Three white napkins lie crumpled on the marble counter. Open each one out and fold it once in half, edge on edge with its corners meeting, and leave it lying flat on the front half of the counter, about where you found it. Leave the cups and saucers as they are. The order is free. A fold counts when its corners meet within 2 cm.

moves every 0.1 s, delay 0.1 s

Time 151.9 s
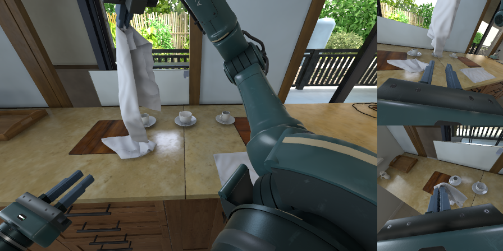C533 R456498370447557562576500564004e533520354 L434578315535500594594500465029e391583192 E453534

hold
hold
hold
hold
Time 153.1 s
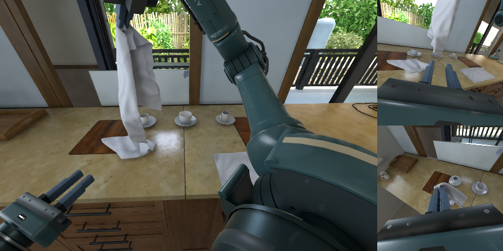C533 R456498370447557562576500564004e533520354 L434578315535500594594500465029e391583192 E453534

hold
hold
hold
hold
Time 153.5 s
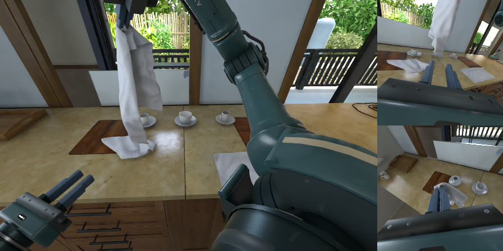C533 R456498370447557562576500564004e533520354 L434578315535500594594500465029e391583192 E453534

hold
hold
hold
hold
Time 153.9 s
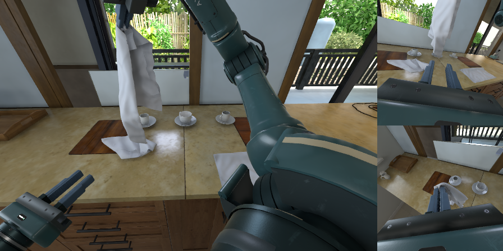C533 R456498370447557562576500564004e533520354 L434578315535500594594500465029e391583192 E453534

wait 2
R500499499 L501501503501501500500
R500498499501500500500 L503501506501503499500
R501496498 L505502509502504498500
R502495497 L507503512504505497500
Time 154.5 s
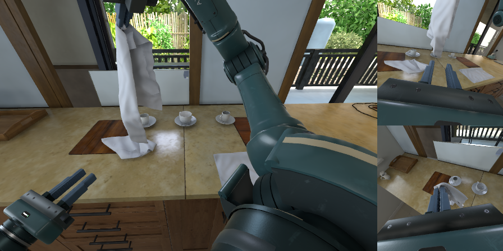C533 R456497369447557563577500564004e533520354 L435579316538498593593500462029e390582193 E453534

R502493495501500501500 L509504516505507496500
R502492494e504493498 L510504520506508495500
R502490494502500501500e506490497 L512505524507509495500e501491537
R504489493502500502500e505491496 L515507527507511494500e507495542
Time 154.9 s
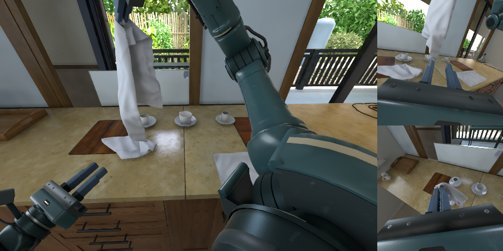C533 R457494367447555564577500564004e534518353 L439581324547488588588498453029e388576204 E453534

R504488492502500502500e503492497 L516508530508513493500
R504487492502500502500e504490496 L516508531509513493500
R503487492e504489495 L516508530509513493500
R503488492502500501500e504490495 L514507527508511493500e530501549
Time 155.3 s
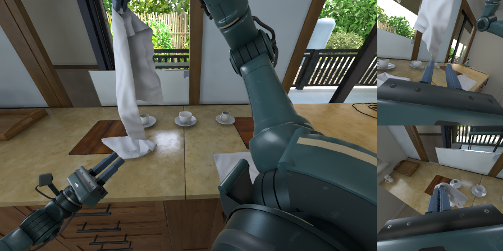C533 R458489364445552565577500564004e536514352 L446584337561472574577497436029e393575225 E453534

R503490493502500501500 L512506524508510494500
R503492494501500501500 L509505521507508495500
R502493495501500501500 L507505517505506496500
R501494496501500501500e504494497 L505504514504505497500
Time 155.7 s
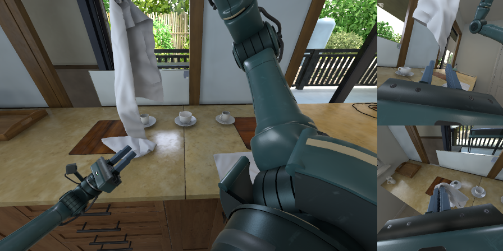C533 R460484361444550567577500564004e536510350 L451587348569458559565499424029e411577247 E453534

R501495497e506494496 L504504510502503498500
R501497498e505496497 L503503506501502499500
Re503498499 L500501503
hold
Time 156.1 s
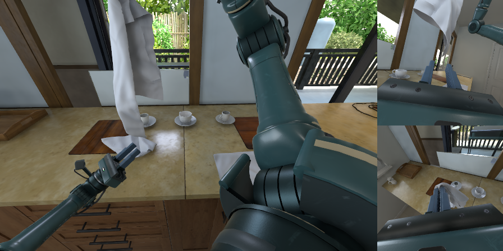C533 R460482360444549567577500564004e538508349 L453587351570455555561500421029e419578253 E453534

R500500500
hold
hold
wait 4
L504496502
